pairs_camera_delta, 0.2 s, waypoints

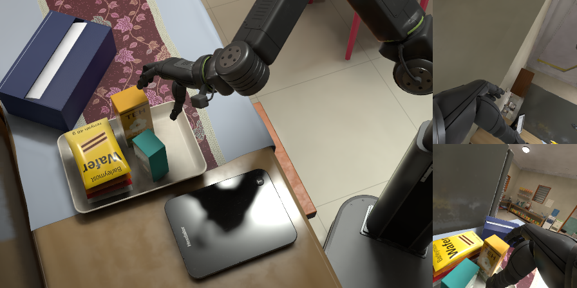R -107 -82 1036, -42 57 70, -70 -70 15, 71, tips 13 -2 104, 17 82 105, 4 81 105, -11 82 102, -23 83 89. L 530 141 790, -93 -22 28, 36 -55 75, 81, tips 13 10 103, 18 -89 104, 3 -89 105, -11 -90 102, -24 -88 86. Camera 1024, 0 -50 -86

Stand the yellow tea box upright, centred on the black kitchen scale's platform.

R: position x=-23 y=-18 z=+1 rotation rx=-1.8 ry=+7.2 rz=+9.7 grip=+1 thumb thumb_x=+0 thumb_y=+0 thumb_z=+0 index index_x=+0 index_y=+0 index_z=+0 middle middle_x=+0 middle_y=+0 middle_z=+0 ring ring_x=+0 ring_y=+1 ring_z=+0 little little_x=+0 little_y=+0 little_z=+0 | L: position x=+0 y=+0 z=+0 rotation rx=+0.0 ry=+0.0 rz=+0.1
